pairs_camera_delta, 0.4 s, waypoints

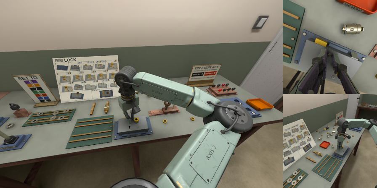R -58 128 542, 0 79 61, 84 -33 42, 13. Base. Camera 489, 0 -79 -61

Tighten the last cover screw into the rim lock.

position x=-6 y=+0 z=-1 rotation rx=+0.1 ry=+44.5 rz=+34.4 grip=-6 | base forward=+0 left=+0 turn_left=+0.0
